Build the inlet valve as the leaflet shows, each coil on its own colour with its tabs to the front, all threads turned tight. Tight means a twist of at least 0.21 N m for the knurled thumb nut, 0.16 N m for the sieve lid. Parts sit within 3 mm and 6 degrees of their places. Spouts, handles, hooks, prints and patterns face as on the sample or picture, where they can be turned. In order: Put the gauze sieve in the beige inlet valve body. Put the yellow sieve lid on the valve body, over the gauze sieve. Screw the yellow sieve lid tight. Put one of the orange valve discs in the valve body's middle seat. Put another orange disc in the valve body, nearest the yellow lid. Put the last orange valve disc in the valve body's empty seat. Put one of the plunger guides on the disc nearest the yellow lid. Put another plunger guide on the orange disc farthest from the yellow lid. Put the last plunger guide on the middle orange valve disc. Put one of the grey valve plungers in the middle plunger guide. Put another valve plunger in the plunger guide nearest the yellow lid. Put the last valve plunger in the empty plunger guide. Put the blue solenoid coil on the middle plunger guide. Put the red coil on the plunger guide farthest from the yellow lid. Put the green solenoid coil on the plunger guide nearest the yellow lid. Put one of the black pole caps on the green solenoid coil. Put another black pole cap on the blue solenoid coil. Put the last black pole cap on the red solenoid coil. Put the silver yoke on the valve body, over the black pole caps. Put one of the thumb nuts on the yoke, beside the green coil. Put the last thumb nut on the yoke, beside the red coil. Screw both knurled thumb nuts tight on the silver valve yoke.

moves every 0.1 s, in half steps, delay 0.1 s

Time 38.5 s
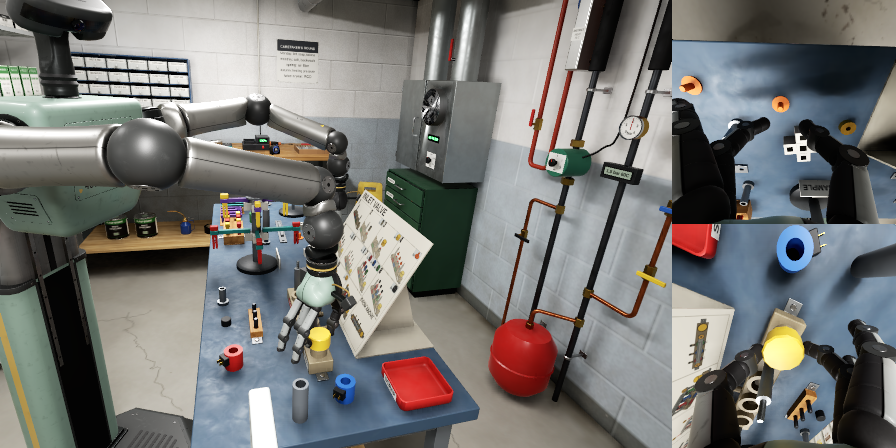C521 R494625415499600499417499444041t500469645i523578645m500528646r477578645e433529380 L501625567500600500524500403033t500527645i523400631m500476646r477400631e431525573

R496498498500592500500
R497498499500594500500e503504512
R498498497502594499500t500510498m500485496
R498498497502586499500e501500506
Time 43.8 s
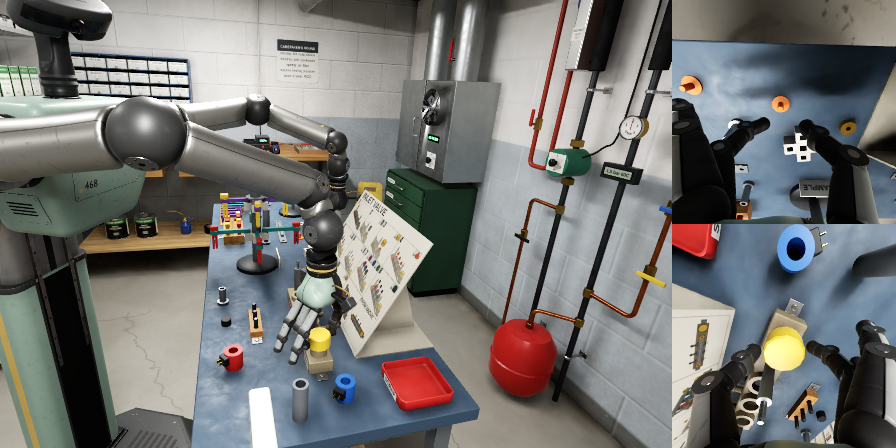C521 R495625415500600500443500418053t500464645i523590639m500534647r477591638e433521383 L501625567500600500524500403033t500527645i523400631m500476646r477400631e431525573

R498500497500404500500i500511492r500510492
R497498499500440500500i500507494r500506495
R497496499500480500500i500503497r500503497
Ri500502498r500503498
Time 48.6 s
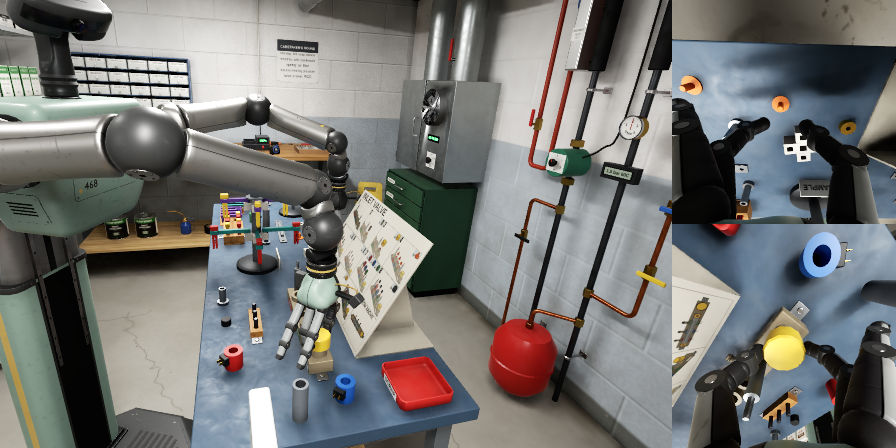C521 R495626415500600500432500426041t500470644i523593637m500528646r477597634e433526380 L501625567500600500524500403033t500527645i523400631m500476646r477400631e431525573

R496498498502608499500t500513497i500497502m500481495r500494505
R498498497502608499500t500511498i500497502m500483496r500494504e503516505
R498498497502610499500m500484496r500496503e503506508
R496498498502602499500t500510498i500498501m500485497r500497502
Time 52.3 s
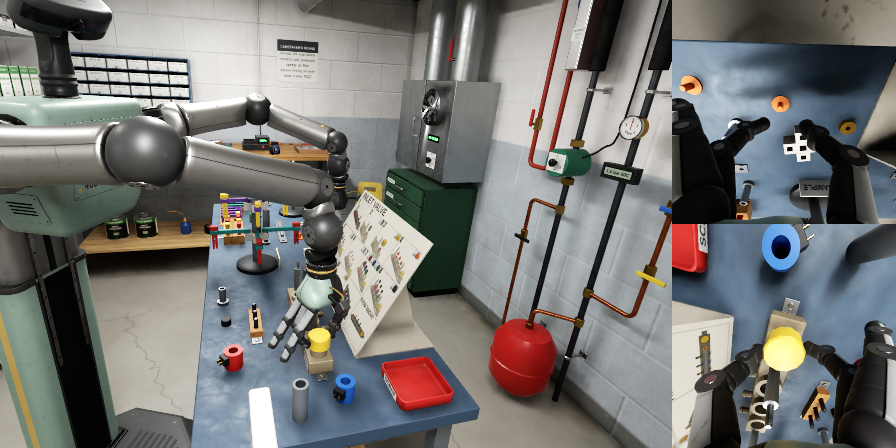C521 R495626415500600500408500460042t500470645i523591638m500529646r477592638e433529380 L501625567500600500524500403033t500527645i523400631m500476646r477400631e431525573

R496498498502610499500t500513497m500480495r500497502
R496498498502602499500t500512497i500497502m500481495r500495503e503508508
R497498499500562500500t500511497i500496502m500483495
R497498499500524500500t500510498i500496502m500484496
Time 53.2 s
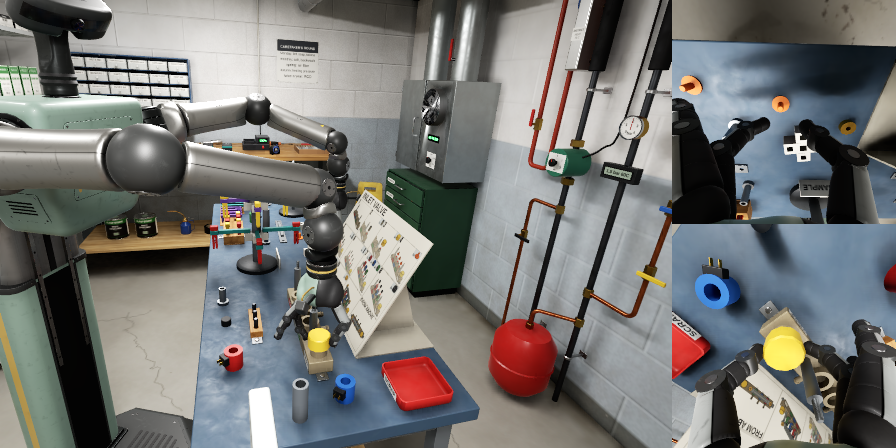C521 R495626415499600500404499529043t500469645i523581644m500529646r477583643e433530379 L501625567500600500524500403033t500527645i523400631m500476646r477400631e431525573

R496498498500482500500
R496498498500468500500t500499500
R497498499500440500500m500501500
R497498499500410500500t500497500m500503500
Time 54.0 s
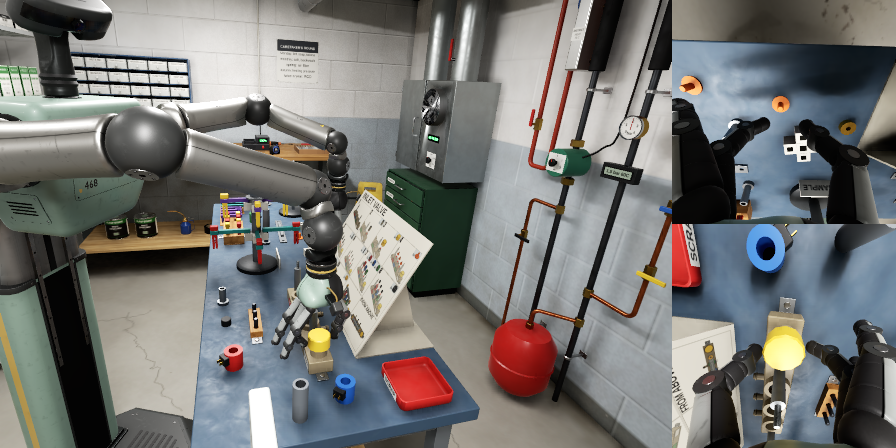C521 R495626415500600500416500446051t500465645i523584642m500534647r477587641e433524381 L501625567500600500524500403033t500527645i523400631m500476646r477400631e431525573

R496498498500398500500t500499500i500512491r500509493e502498511
R496498498500402500500i500509493r500508494e501502506
R498500497499442498500i500507495r500506495
R499498498499478498500
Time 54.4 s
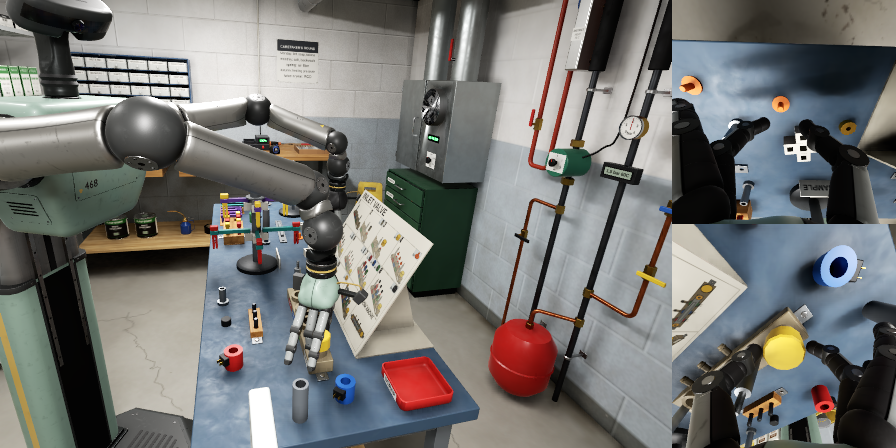C521 R495626415500600500476500403052t500465645i523598632m500534647r477599632e433521383 L501625567500600500524500403033t500527645i523400631m500476646r477400631e431525573

hold
Rr500503497
Rt500502500m500498500r500503497
R496500498501502502500t500505500m500495500
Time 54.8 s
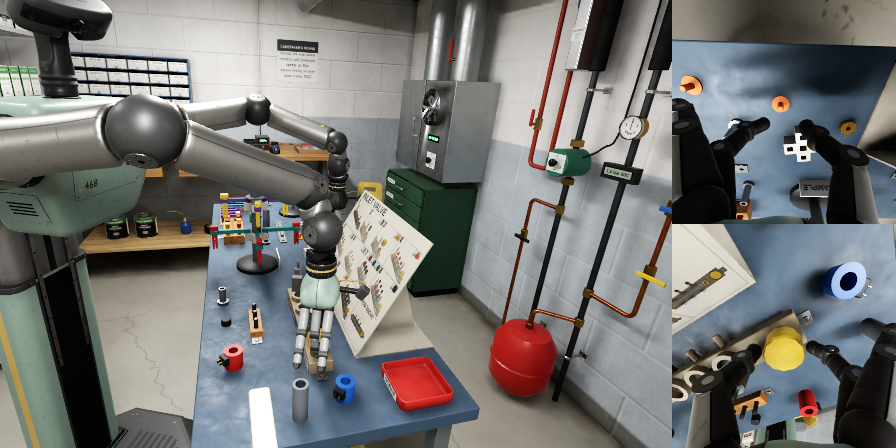C521 R495626415500600500486500401052t500464645i523603629m500534647r477600632e433521383 L501625567500600500524500403033t500527645i523400631m500476646r477400631e431525573

R494500499501504502500
R494498499502506499500t500504499m500495499r500503497
R496498498502516499500t500512497i500498502m500482495r500501499
R496498498500552500500t500519494i500494505m500471490r500498502
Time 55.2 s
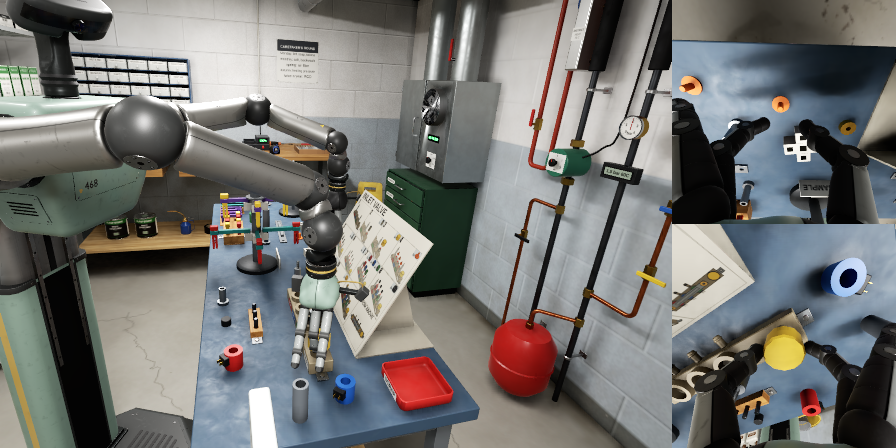C521 R495626415500600501482501402045t500468645i523602629m500530646r477599632e433521382 L501625567500600500524500403033t500527645i523400631m500476646r477400631e431525573

R497498499500590500500t500519494i500492506r500495504
R497498499500606500500t500518495i500493506m500474492r500494505
R497498499502608499500t500516496i500494505m500477493r500494504
R497498499502610499500t500515497i500493504m500478494r500495503
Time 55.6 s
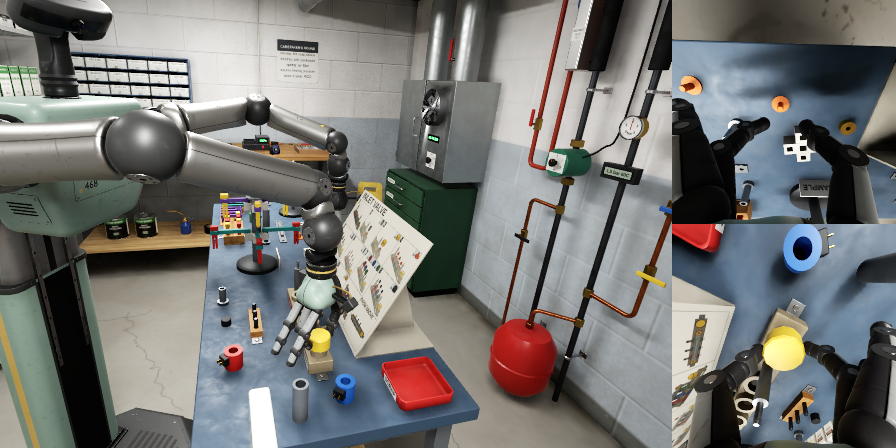C521 R495626415500600500418500442041t500470644i523594636m500529646r477592638e433527380 L501625567500600500524500403033t500527645i523400631m500476646r477400631e431525573

R496498498500608500500t500514497m500480494r500497502
R496498498500608500500t500513497m500481495e502512503
R496498498502604499500t500512497m500482495e502496511
R496498498502566499500t500511498m500483496
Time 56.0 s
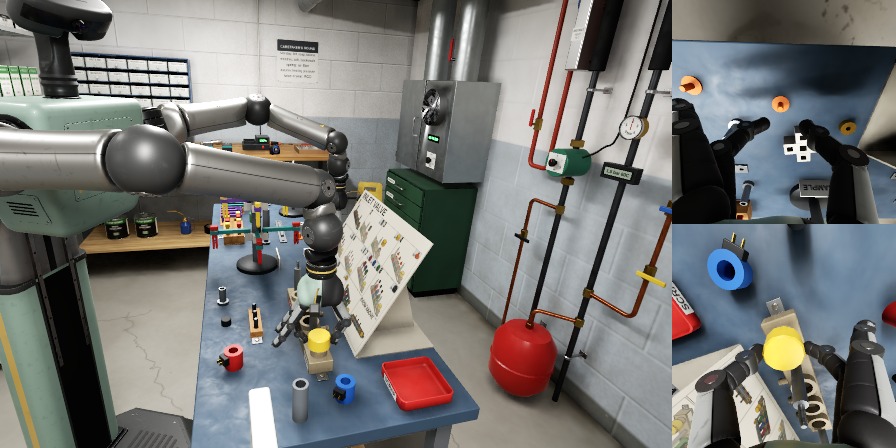C521 R495626415500600500400500510042t500469645i523585643m500529646r477586642e433530379 L501625567500600500524500403033t500527645i523400631m500476646r477400631e431525573

Rm500484496
R496498498500502500500m500485496
Rt500510498
Rt500508499i500504497m500489498r500502499
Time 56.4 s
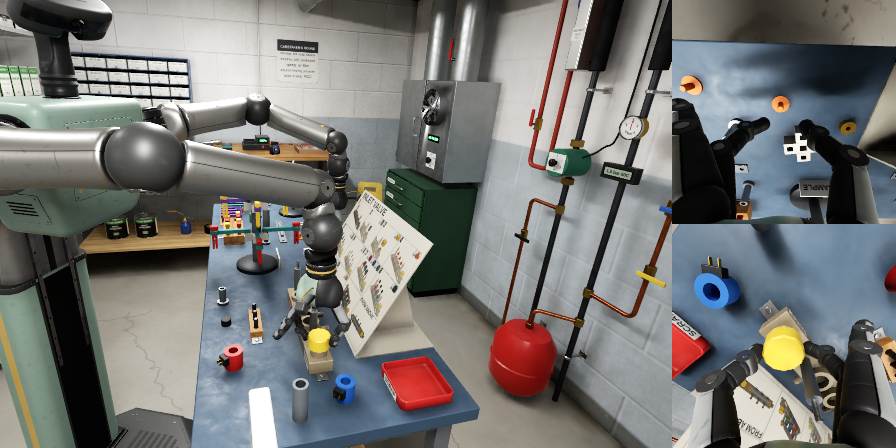C521 R495626415500600500404500528042t500469645i523584643m500529646r477587642e433530379 L501625567500600500524500403033t500527645i523400631m500476646r477400631e431525573

R497498499500498500500t500503499i500501499m500496499r500501500
R497498499500494500500t500499500i500501500m500501500
R496498498500484500500r500499500
R496498498500468500500t500499500
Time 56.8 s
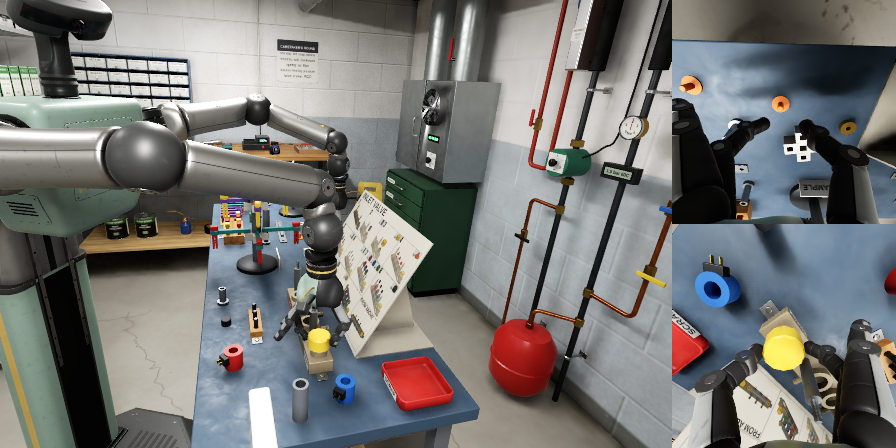C521 R495626415500600500403500525045t500468645i523582644m500530646r477586642e433529380 L501625567500600500524500403033t500527645i523400631m500476646r477400631e431525573

R497498499500438500500t500499500m500501500
R497498499500412500500t500497500i500504498m500503500r500506496
R497498499500398500500t500496500m500504500
R497498499500398500500e499474517
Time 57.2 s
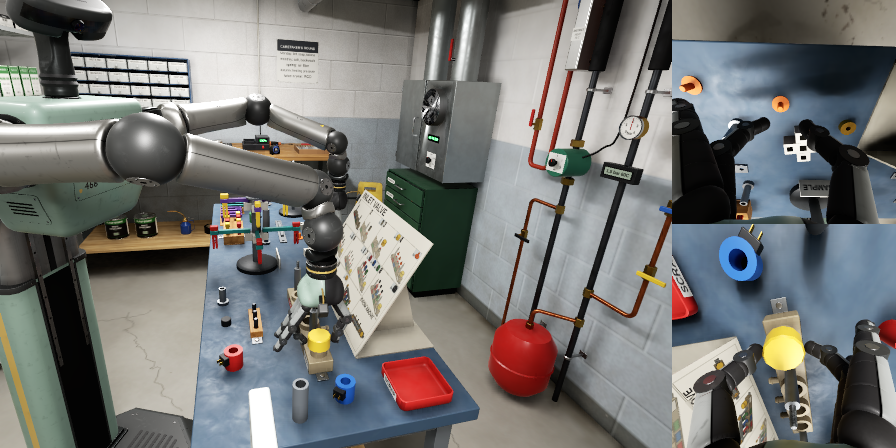C521 R495626415499600500404499473048t500466645i523586642m500532646r477583644e433527381 L501625567500600500524500403033t500527645i523400631m500476646r477400631e431525573

R496498498500398500500t500498500i500507495r500509494
R498498497500396500500i500510493r500512491e500490512
R497498499500398500500i500514490r500510493e500502504
R496500498500406500500r500513489e502508503
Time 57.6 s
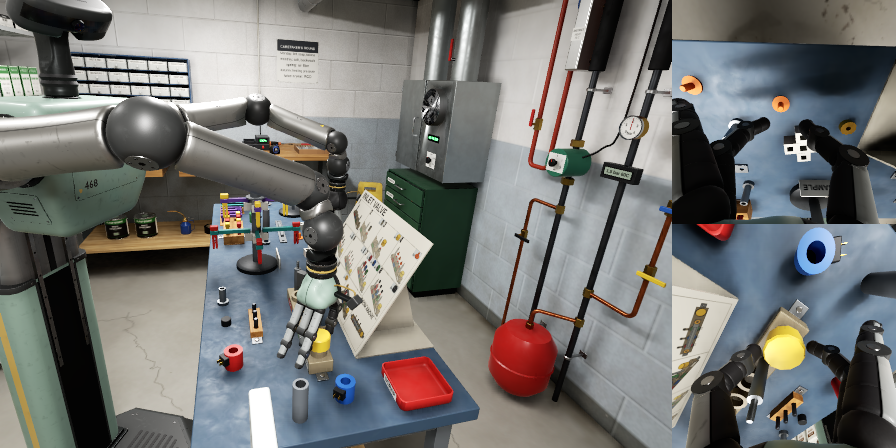C521 R495626415499600500451500413052t500464645i523591638m500534646r477590639e433522383 L501625567500600500524500403033t500527645i523400631m500476646r477400631e431525573

R496498498500440500500i500507494
hold
Ri500504496
Rr500506495
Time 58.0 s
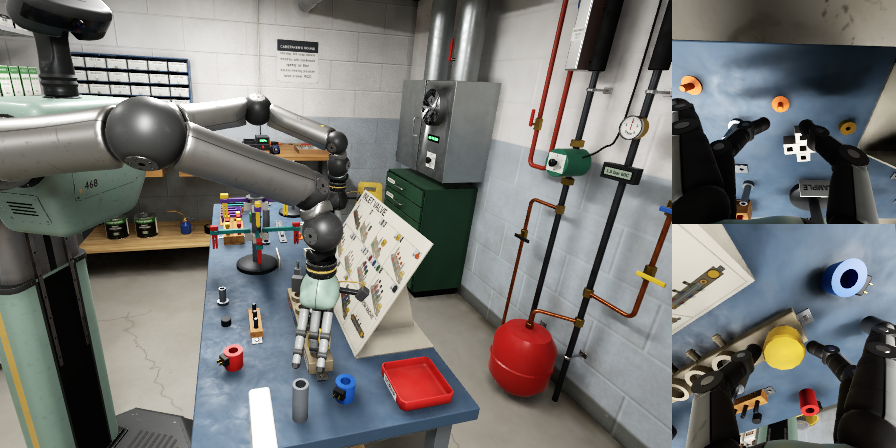C521 R494626415499600500485500401053t500464645i523597634m500534646r477597634e433522383 L501625567500600500524500403033t500527645i523400631m500476646r477400631e431525573

Rt500502500i500505495m500499500
Rt500505500m500495500
R498498497501502497500
R499498498501506497500t500505500m500495500
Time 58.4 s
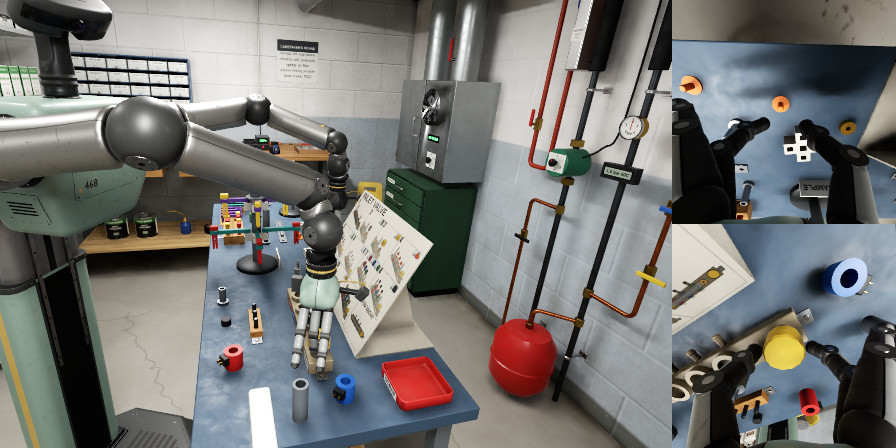C521 R494626415500600500484500401047t500467645i523598634m500531646r477602630e433522382 L501625567500600500524500403033t500527645i523400631m500476646r477400631e431525573

R499498498500516500500t500504499i500505496m500495499
R497500499500552500500t500512497i500502498m500483496r500498502
R497500499502590499500t500519494i500498501m500473491r500494505
R496498498502608499500t500517495i500494504r500492507
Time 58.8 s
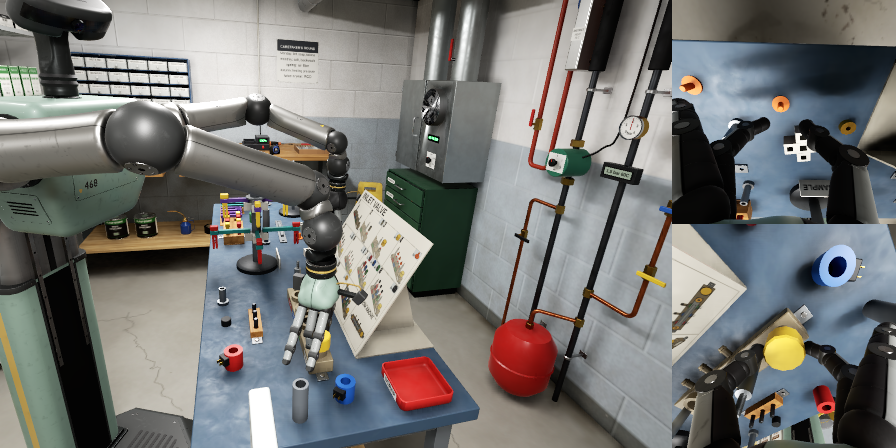C521 R495626415500600500457500410042t500470645i523598633m500529646r477602630e433523382 L501625567500600500524500403033t500527645i523400631m500476646r477400631e431525573

R496498498502610499500t500515496i500495504m500476493r500493506
R496498498502610499500t500513497i500497502m500480495r500494505
R496498498502608499500t500512497i500499501m500482495r500494504e503520505
R496498498502610499500t500510498m500484496e503510508
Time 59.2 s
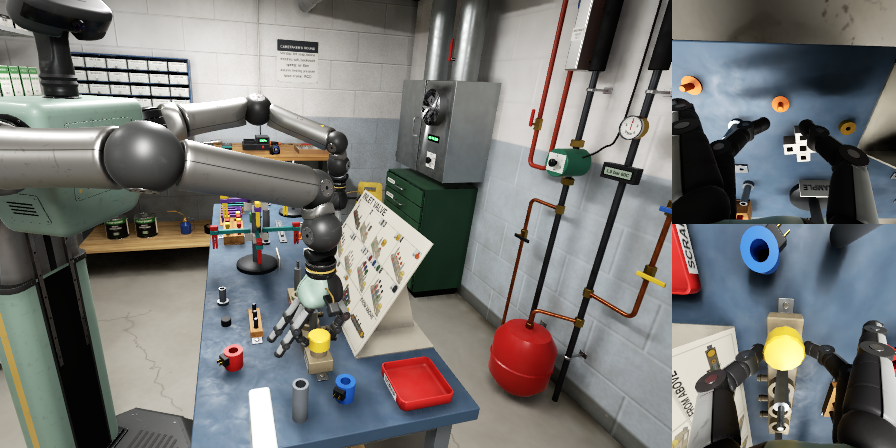C521 R495626415501600500405501470041t500470645i523590639m500528646r477593637e433529379 L501625567500600500524500403033t500527645i523400631m500476646r477400631e431525573

R497498499502604499500i500498501m500486497r500497502e503506508
R497498499502564499500t500509498i500499501r500495503
Ri500499501m500487497r500495503
Rt500508498i500498501
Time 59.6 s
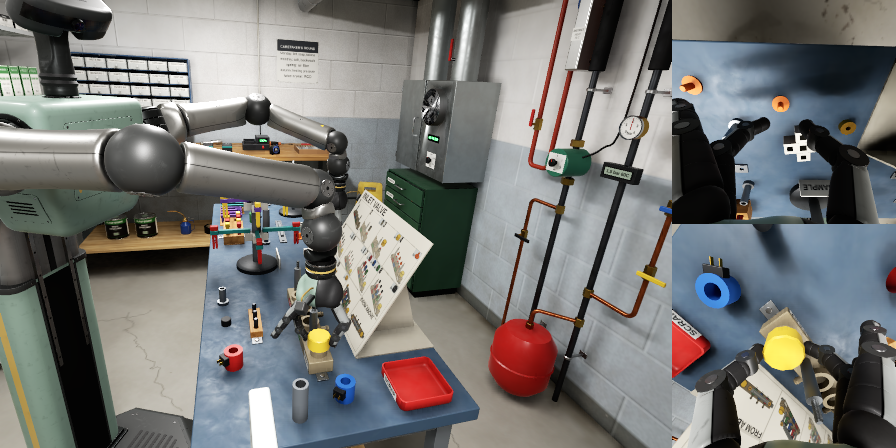C521 R495626415500600500404500529042t500470645i523589640m500529646r477586641e433530379 L501625567500600500524500403033t500527645i523400631m500476646r477400631e431525573

Ri500499500m500488497r500497502
Rt500506499m500491498r500498501
R497498499500498500500t500502500i500504497m500497500r500500499
R497498499500494500500t500499500m500501500r500501499
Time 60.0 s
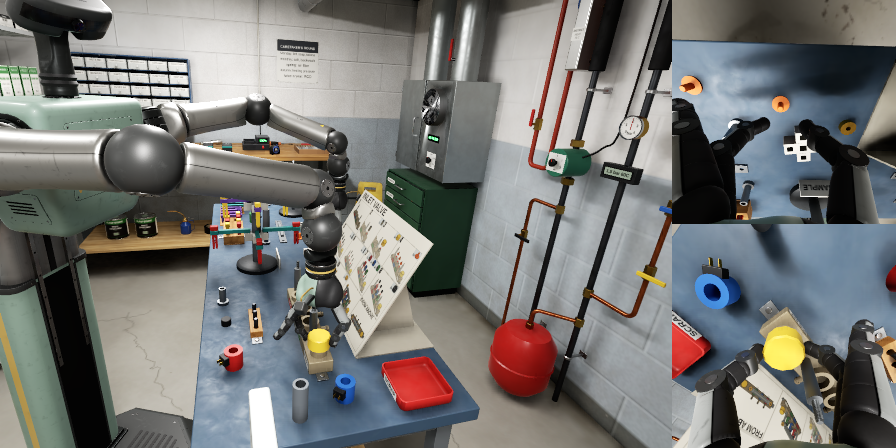C521 R495626415500600500404500528042t500469645i523584643m500529646r477583643e433530379 L501625567500600500524500403033t500527645i523400631m500476646r477400631e431525573

R496498498500484500500r500502499
R496500498500468500500t500499500
R496500498500438500500t500499500m500501500e501484513
R497498499500410500500t500497500m500503500
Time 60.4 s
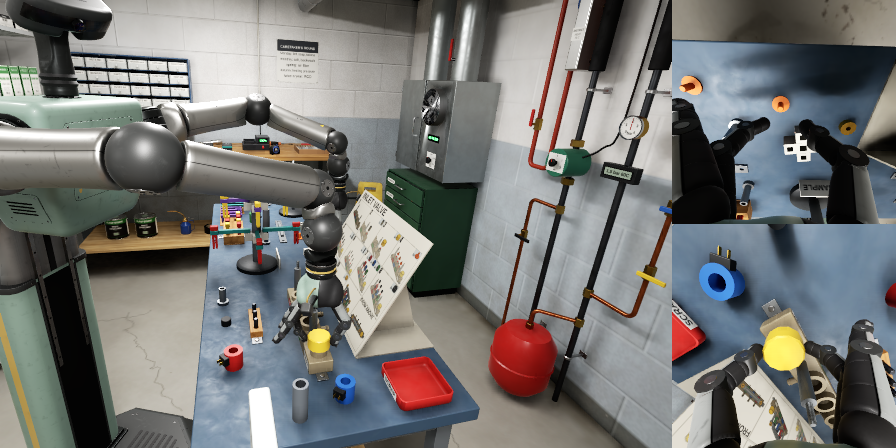C521 R495627415500600500400500510045t500468645i523584643m500531646r477586642e433530379 L501625567500600500524500403033t500527645i523400631m500476646r477400631e431525573

R497496499499400498500t500496500m500504500
R497498499499396498500i500506496r500502499
R496498498500396500500t500498500i500508495r500509494
R498498497498396501500i500513491r500511493e500492512
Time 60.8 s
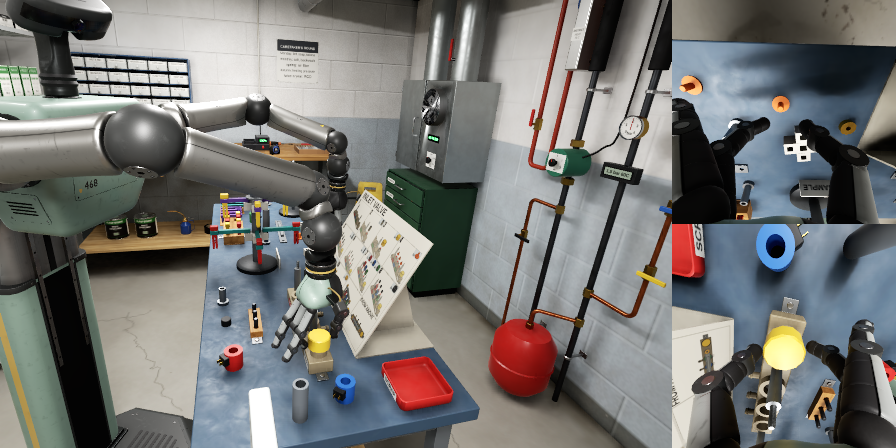C521 R495626415500600501428501430052t500464645i523585642m500534646r477588640e433522382 L501625567500600500524500403033t500527645i523400631m500476646r477400631e431525573

R498498497497398499500i500510493r500512491e501504506
R497498499500404500500i500512491
R496498498500442500500e503502508
R497498499500480500500r500504497
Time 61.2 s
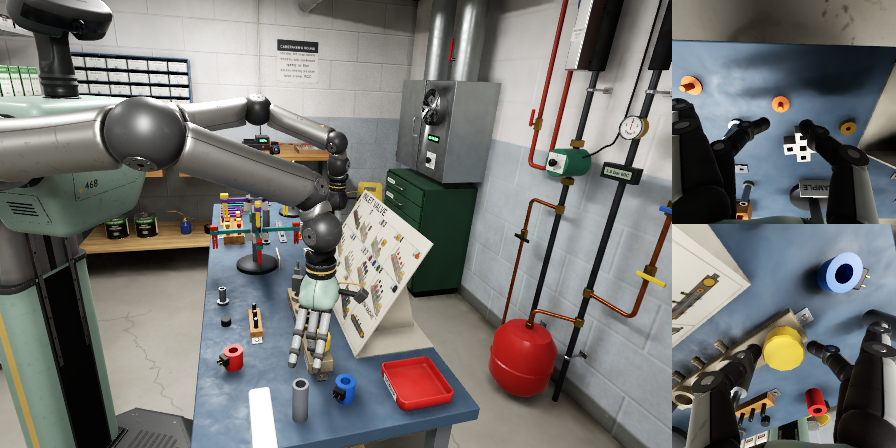C521 R495626415500600500484500401053t500464645i523597634m500534646r477597634e433522382 L501625567500600500524500403033t500527645i523400631m500476646r477400631e431525573

hold
Ri500504496r500504496
Rt500502500m500498500r500503497
Rt500505500m500495500
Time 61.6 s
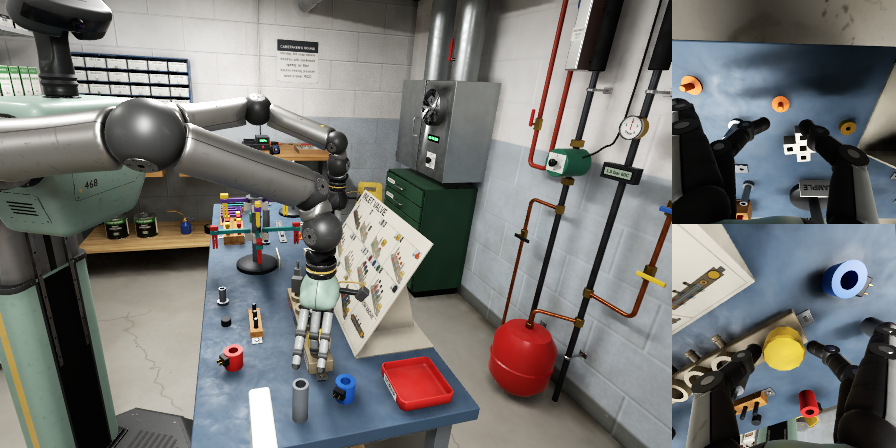C521 R495626415500600500485500401052t500464645i523599632m500534646r477600631e433522382 L501625567500600500524500403033t500527645i523400631m500476646r477400631e431525573

R497498499500502500500
R496498498500506500500t500505500m500495500
R496498498500516500500t500507499i500503497m500490498r500499501
R496498498502552499500t500514496i500500499m500479494r500495505
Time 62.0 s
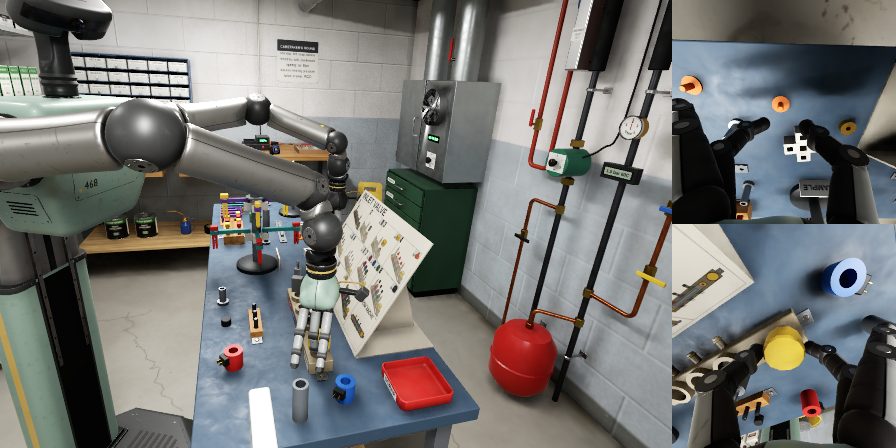C521 R495626415500600500482500402044t500468645i523599633m500530647r477602629e433522382 L501625567500600500524500403033t500527645i523400631m500476646r477400631e431525573

R498498497502590499500t500518495i500497503m500473491r500494505
R497498499502608499500t500515496i500495504m500478493r500494505
R497498499500608500500t500513497i500495503m500481495r500494505
R497498499500608500500t500511497i500495503m500484496r500494505
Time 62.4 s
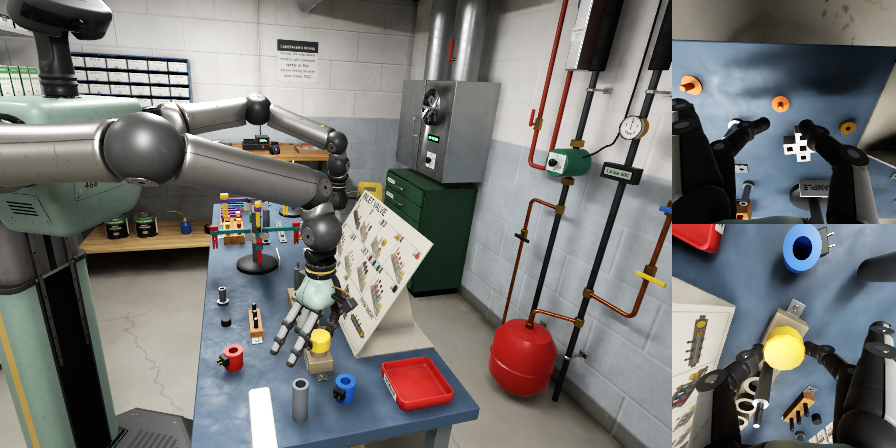C521 R495627415500600500418500442041t500470645i523593637m500528646r477596635e433528380 L501625567500600500524500403033t500527645i523400631m500476646r477400631e431525573

R496498498502608499500t500509498i500496503m500487497r500493505e502516503
R496498498502610499500t500508498i500493504m500488497e501508502
R496498498502600499500t500507499m500489498e501502506
R496498498502562499500i500497502m500490498r500497502
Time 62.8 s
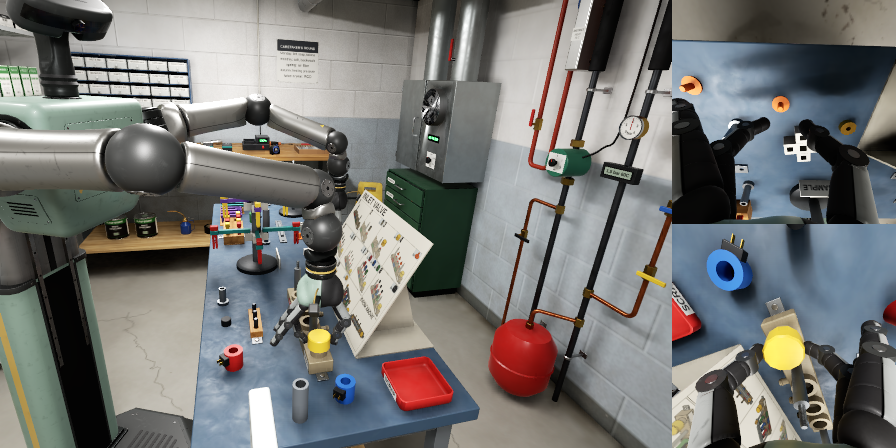C521 R495627415500600500401500510041t500470645i523587641m500529646r477589640e433530379 L501625567500600500524500403033t500527645i523400631m500476646r477400631e431525573

R496498498500522500500i500497501r500497502
Rt500507498m500491498
Ri500499500r500499500
Rt500505499i500499500m500494499
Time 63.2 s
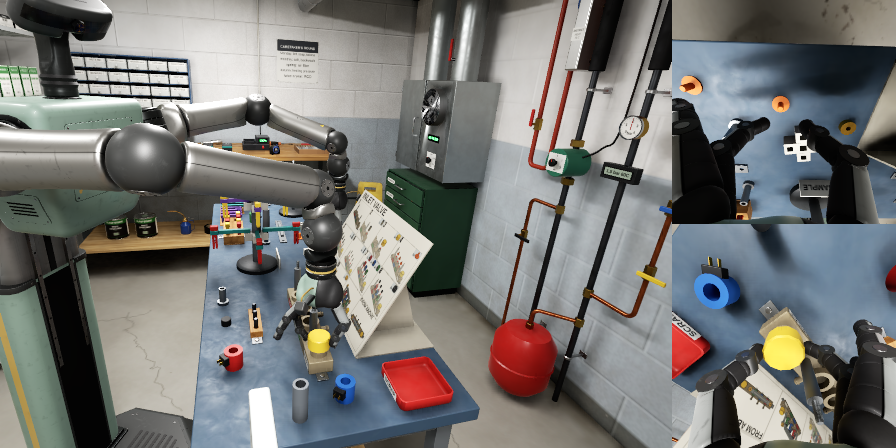C521 R495627415500600500404500529042t500469645i523582643m500529646r477586642e433530379 L501625567500600500524500403033t500527645i523400631m500476646r477400631e431525573

R497498499500498500500t500502500i500501500m500498500
R497498499500494500500t500499500m500501500
R496498498502484499500
R496498498502468499500t500499500m500501500r500500501
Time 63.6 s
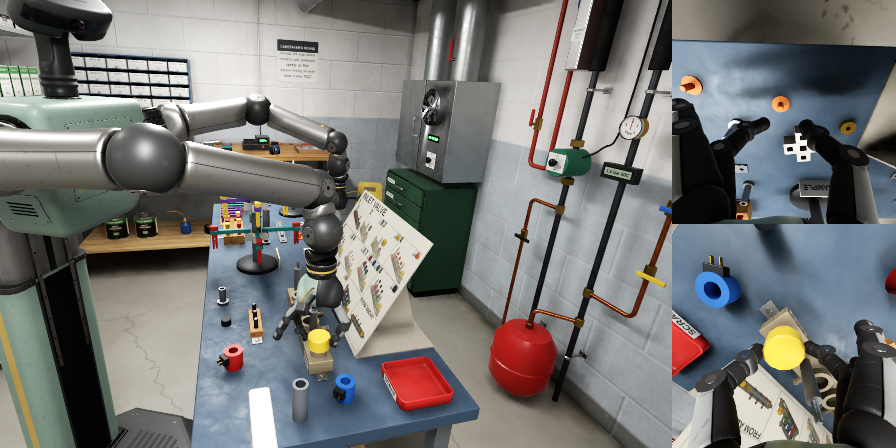C521 R495627415500600500403500525044t500468645i523584643m500530647r477586641e433530379 L501625567500600500524500403033t500527645i523400631m500476646r477400631e431525573

R499498498499438498500t500499500
R497498499497410499500t500497500m500503500
R497498499498400501500t500495500m500504500r500499500
R497498499500398500500t500496500i500503498m500503500r500503498
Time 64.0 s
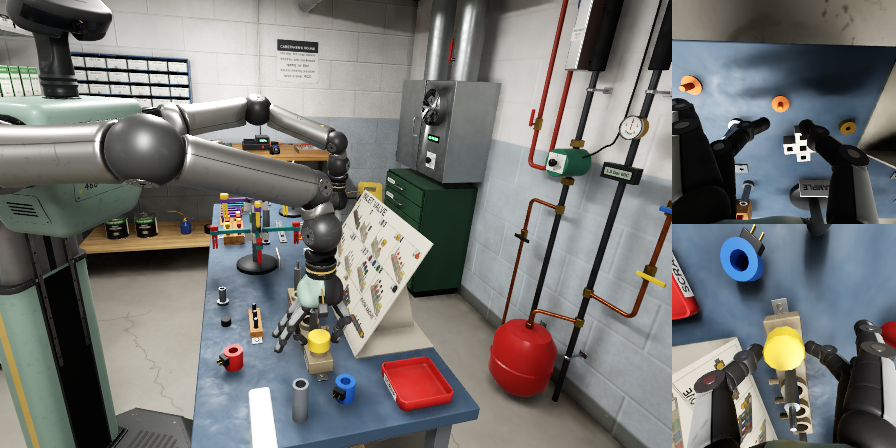C521 R495627415500600500404500473048t500466645i523584643m500532647r477587642e433527380 L501625567500600500524500403033t500527645i523400631m500476646r477400631e431525573

R497498499500396500500t500498500i500511493r500509494
R498498497500398500500i500514490
R496498498500398500500i500512492r500513490e501494509
R497498499499404498500i500509493r500509493e501500506
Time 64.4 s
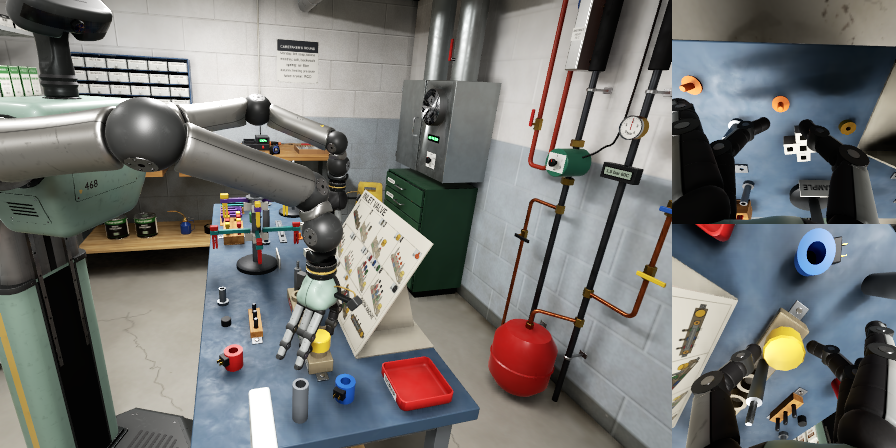C521 R495626415500600500460500408053t500464645i523596635m500534647r477594637e433522382 L501625567500600500524500403033t500527645i523400631m500476646r477400631e431525573

R496500498499440498500i500506495r500507494
R496498498500480500500
Ri500503498r500504496
hold
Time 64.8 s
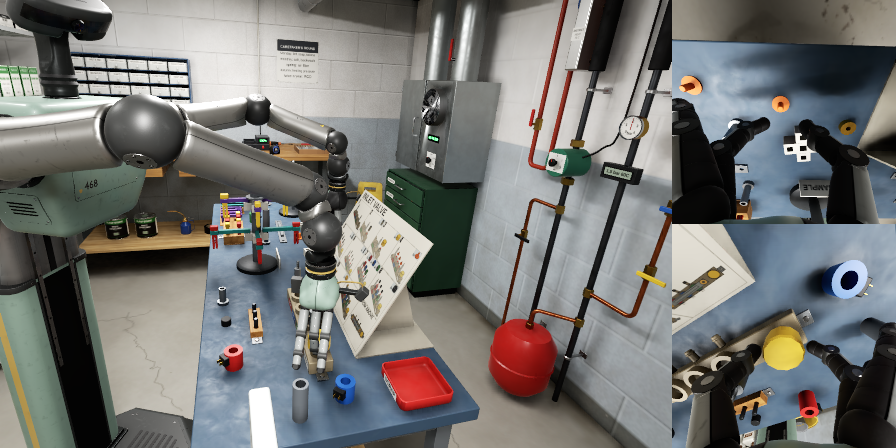C521 R495626415500600500486500401053t500464645i523601630m500534647r477598633e433521382 L501625567500600500524500403033t500527645i523400631m500476646r477400631e431525573

Rt500502500m500498500
Rt500505500m500495500
R497500499500502500500
R497500499500506500500t500501500m500499500
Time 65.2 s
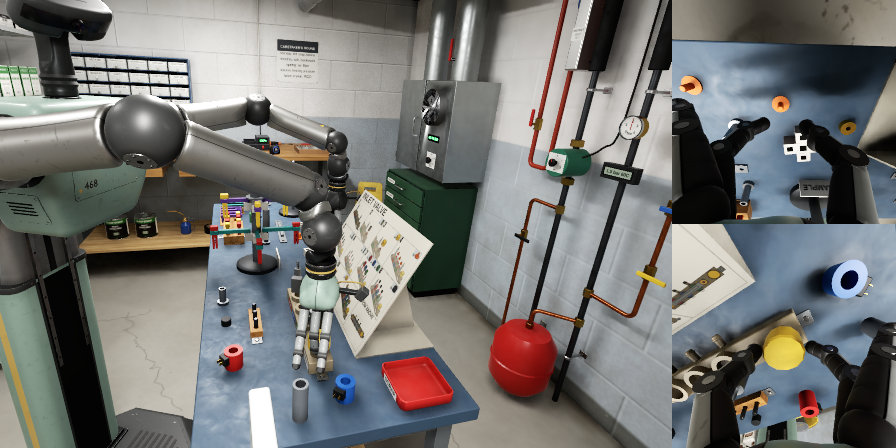C521 R495627415500600500485500401048t500466645i523601631m500532647r477598633e433521382 L501625567500600500524500403033t500527645i523400631m500476646r477400631e431525573

R497498499500518500500t500508498i500500499m500488497r500503497
R496498498500554500500t500515496i500497502m500478494r500499500
R496498498502590499500t500519494i500494505m500471490r500497503
R497498499502606499500t500516495i500494504m500475492r500495504
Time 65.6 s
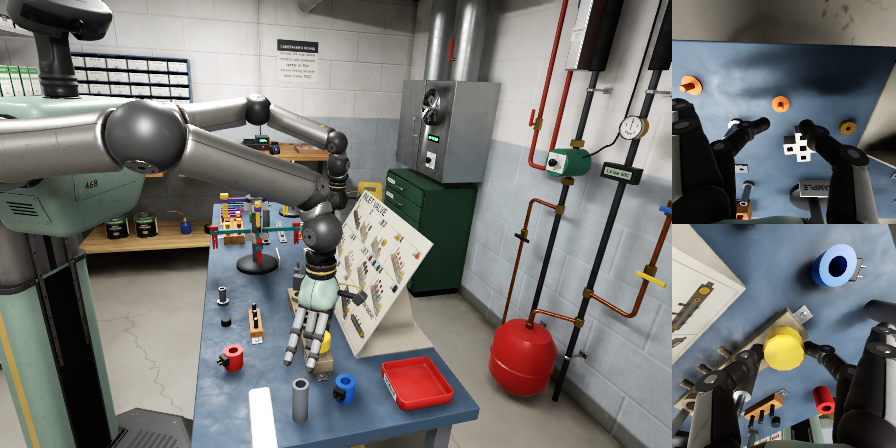C521 R495627415500600500449500414041t500470644i523595635m500528646r477595636e433524381 L501625567500600500524500403033t500527645i523400631m500476646r477400631e431525573

R496498498502608499500t500515496i500496503m500478493r500496503
R497498499502610499500t500513497i500497502m500481495r500496503
R497498499502610499500t500511498i500499501m500483496r500496502
R496498498502610499500t500510498m500484496r500497502e502514503
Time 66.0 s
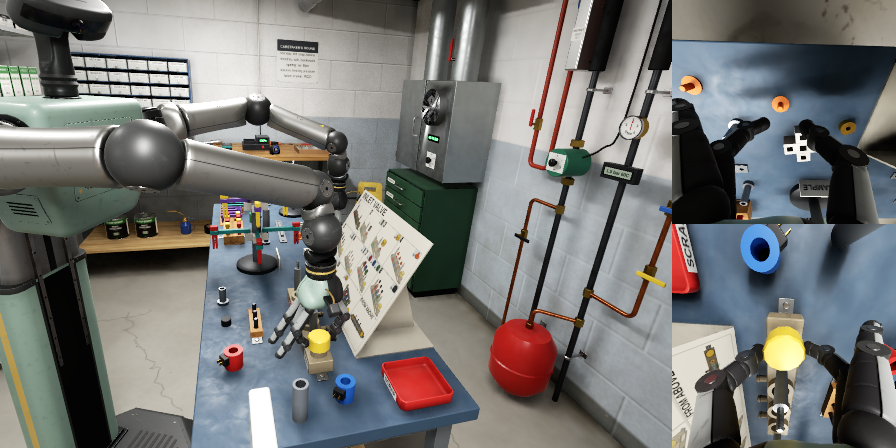C521 R495627415500600500405500470041t500470644i523589640m500528646r477591639e433529379 L501625567500600500524500403033t500527645i523400631m500476646r477400631e431525573

R496498498502600499500t500510498m500485496e502496511
R497498499500564500500t500509498m500486497r500496502
R497498499500524500500m500487497r500497502
Rt500508498m500488497
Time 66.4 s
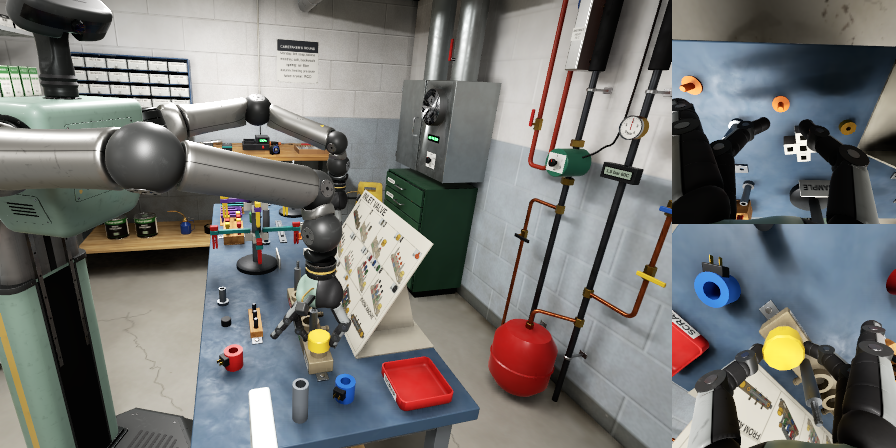C521 R495627415500600500404500528041t500469645i523589640m500528646r477587641e433530379 L501625567500600500524500403033t500527645i523400631m500476646r477400631e431525573

Ri500499500r500497501
Rt500506499m500491498r500498501
R498498497500498500500t500502500i500501500m500497500r500501500
R498498497500494500500t500499500i500500501m500501500
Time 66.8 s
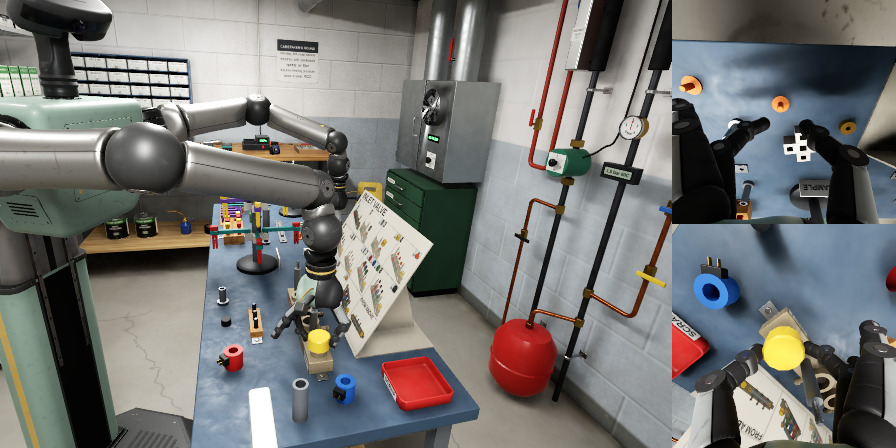C521 R495627415500600500404500528042t500469645i523588640m500529646r477585642e433530379 L501625567500600500524500403033t500527645i523400631m500476646r477400631e431525573

R497498499500484500500i500501500
R497498499500468500500t500499500
R496498498500438500500t500499500m500501500
R496498498500410500500t500497500m500502500
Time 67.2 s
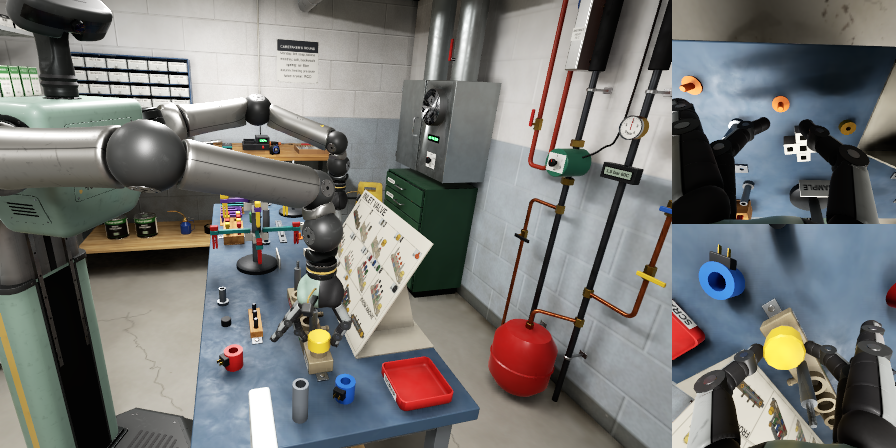C521 R495627415500600500400500510046t500468645i523589640m500531647r477587642e433529380 L501625567500600500524500403033t500527645i523400631m500476646r477400631e431525573

R496500498499398498500t500496500m500503500
R497498499499396498500t500497500i500503498r500504497
R497498499500396500500i500506496r500510493
R497498499500398500500r500511492e501490513
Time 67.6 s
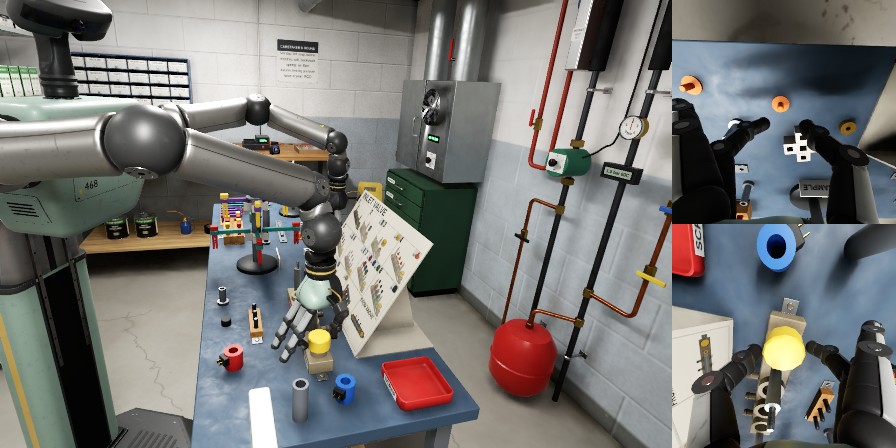C521 R495627415500600500428500431051t500465645i523591639m500534646r477590639e433523382 L501625567500600500524500403033t500527645i523400631m500476646r477400631e431525573

R496498498498396501500i500505496r500511491e502498511
R498498497498404501500i500504497r500505496e502500511
R498498497500442500500i500504497r500504497
Ri500504497r500504497
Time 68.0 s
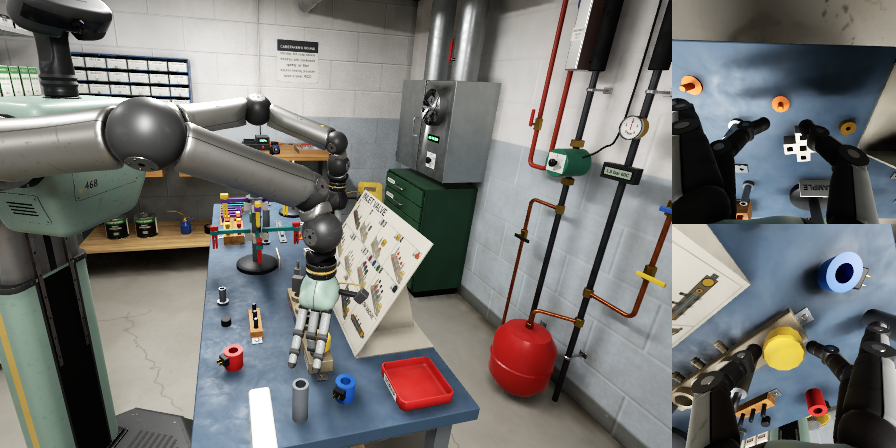C521 R495627415500600500484500401052t500464645i523595636m500534646r477598633e433521383 L501625567500600500524500403033t500527645i523400631m500476646r477400631e431525573

R497498499i500504496r500504496
Ri500504496r500504497
hold
Ri500508493
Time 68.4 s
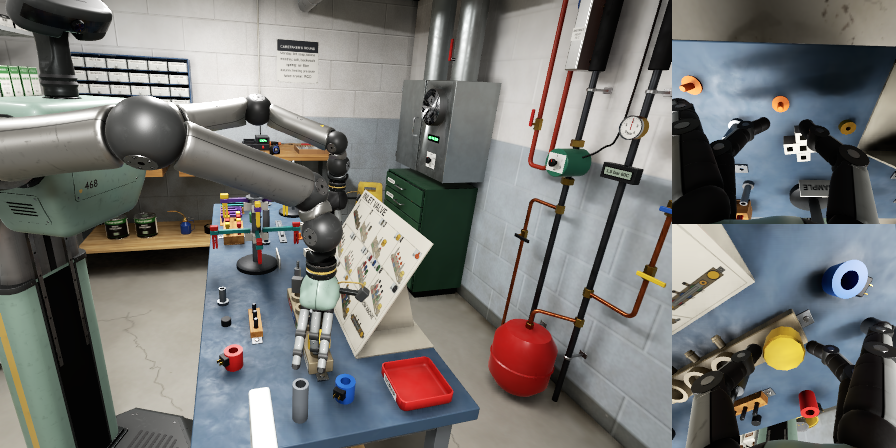C521 R495627415500600500485500401052t500464645i523596635m500534646r477601630e433521383 L501625567500600500524500403033t500527645i523400631m500476646r477400631e431525573

Rt500504500i500507494m500497500
Rt500505500m500495500
R496498498500504500500t500505500
R496498498500508500500t500504499m500495499
